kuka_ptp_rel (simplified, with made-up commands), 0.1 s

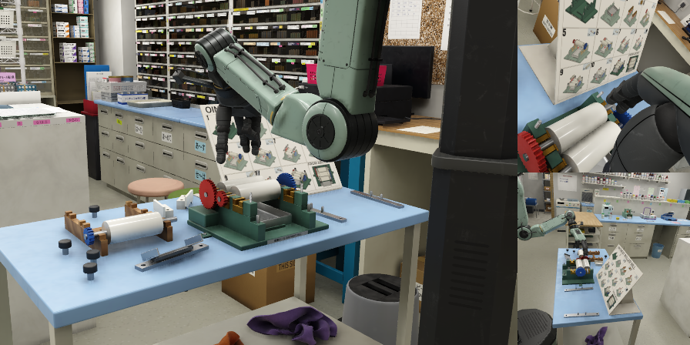R joints 23 -2 120 -34 -101 57, 412 -252 183, -1 2 -100, -2 -100 -2, 115, tips 13 -22 144, 29 134 145, 6 135 149, -14 52 67. Torso joints 834. Base. Camera -135 867 420, 39 -89 -22, -92 -40 2

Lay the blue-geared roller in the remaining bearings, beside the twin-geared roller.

PTP_REL {A1 -0.48, A2 -1.09, A3 1.52, A4 3.49, A5 3.32, A6 -7.14}
